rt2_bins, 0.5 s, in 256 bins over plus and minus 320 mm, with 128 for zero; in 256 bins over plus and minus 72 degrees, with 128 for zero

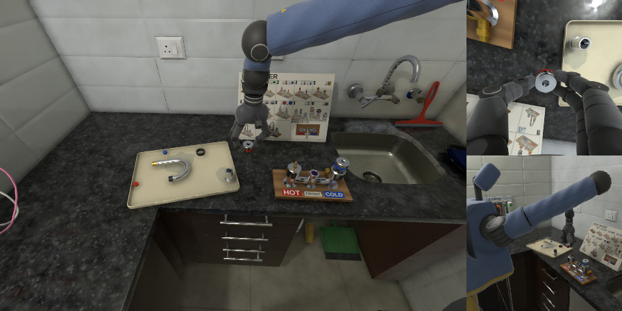R 703 -129 124, 2 2 -100, -3 100 2, 31, tips 0 -27 176, 15 27 178, -15 26 178. Base. Head -6 44. Camera 139 -13 619, 71 -7 -70, -10 -99 0

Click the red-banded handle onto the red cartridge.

0 96 88 149 128 128 125 227 128 128 128 128 128 128 128 128 128 128 128 128 128 128
